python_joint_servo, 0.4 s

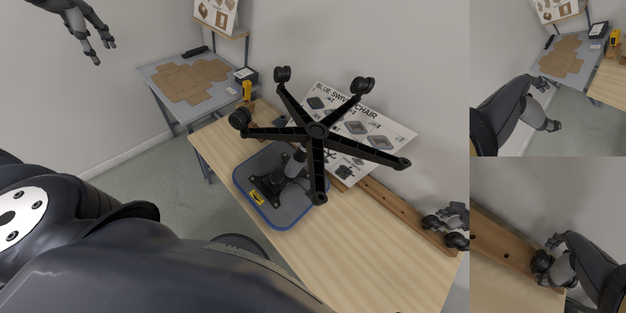R joints 53 68 -90 51 85 -20 24, 514 -675 78, 0 0 -100, 86 -51 0, 67, tips 15 6 124, 24 88 125, 7 88 125, -9 40 66, -21 39 60. L joints 88 90 -51 104 77 -96 34, 429 528 532, 0 0 -100, -91 -42 0, 78, tips 15 0 124, 24 -93 126, 6 -93 125, -10 -40 66, -21 -39 59. Torso joints 730. Base. Head 21 57. Camera 116 25 728, 51 20 -84, 36 -93 0
right.servo_j([0.929, 1.191, -1.563, 0.891, 1.483, -0.347, 0.420])
right.gripper.move(0.067)
right.move_thumb(0.015, 0.006, 0.124)
right.move_index(0.024, 0.088, 0.125)
right.move_middle(0.007, 0.088, 0.125)
right.move_ring(-0.009, 0.040, 0.066)
right.move_little(-0.021, 0.039, 0.060)
left.servo_j([1.539, 1.576, -0.890, 1.823, 1.339, -1.680, 0.590])
left.gripper.move(0.078)
left.move_thumb(0.015, 0.000, 0.124)
left.move_index(0.024, -0.093, 0.126)
left.move_middle(0.006, -0.093, 0.125)
left.move_ring(-0.010, -0.040, 0.066)
left.move_little(-0.021, -0.039, 0.059)
torso.move(0.730)
base.move(0.000, 0.000, 0.000)
head.move(0.365, 0.990)

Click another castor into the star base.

right.servo_j([0.906, 1.165, -1.559, 0.854, 1.495, -0.323, 0.407])
right.move_middle(0.006, 0.088, 0.125)
right.move_ring(-0.010, 0.040, 0.065)
left.move_thumb(0.015, 0.001, 0.124)
left.move_little(-0.021, -0.039, 0.060)
head.move(0.362, 0.989)
